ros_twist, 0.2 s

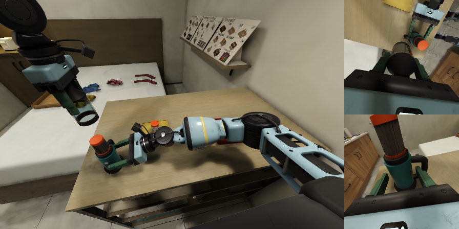R 450 150 61, -1 96 -27, 100 1 -1, 74. L 524 199 260, -1 -1 -100, -100 -3 1, 62. Base. Camera 192 -18 468, 72 -16 -67, -22 -98 0

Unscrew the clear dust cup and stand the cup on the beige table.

right_twist: {linear: {x: 0.000, y: -0.112, z: 0.059}, angular: {x: -0.18, y: 0.02, z: 0.01}}
right_gripper: {position: 0.078}
left_twist: {linear: {x: 0.133, y: 0.056, z: -0.178}, angular: {x: 0.01, y: -0.02, z: 0.08}}
left_gripper: {position: 0.047}
cmd_vel: {linear: {x: 0.000, y: 0.000}, angular: {z: 0.00}}
